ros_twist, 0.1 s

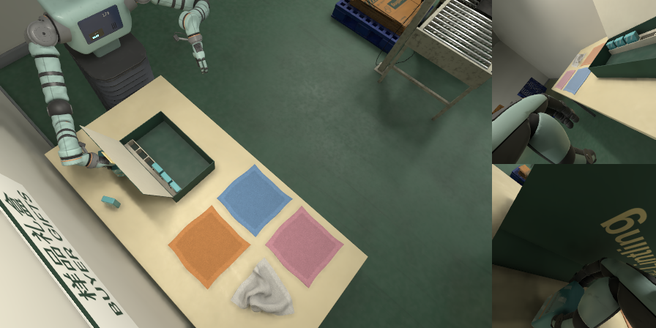R 618 -331 91, 7 8 -99, 55 83 11, 46, tips 13 10 104, 18 68 105, 3 69 105. L 496 243 202, 17 -4 -99, -95 25 -17, 43, tips 13 -11 104, 18 -67 105, 3 -67 105. Base. Camera 1297 -317 1257, -25 33 -91, 68 73 7

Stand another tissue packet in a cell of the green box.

right_twist: {linear: {x: -0.056, y: -0.061, z: 0.088}, angular: {x: -0.01, y: -0.07, z: -0.23}}
right_gripper: {position: 0.031}
right_thumb: {thumb_x: 0.000, thumb_y: 0.000, thumb_z: 0.000}
right_index: {index_x: 0.000, index_y: 0.000, index_z: 0.000}
right_middle: {middle_x: 0.000, middle_y: 0.000, middle_z: 0.000}
left_twist: {linear: {x: 0.000, y: 0.000, z: 0.000}, angular: {x: 0.00, y: 0.00, z: 0.00}}
left_gripper: {position: 0.043}
left_thumb: {thumb_x: 0.000, thumb_y: 0.000, thumb_z: 0.000}
left_index: {index_x: 0.000, index_y: 0.000, index_z: 0.000}
left_middle: {middle_x: 0.000, middle_y: 0.000, middle_z: 0.000}
cmd_vel: {linear: {x: 0.000, y: 0.000}, angular: {z: 0.00}}
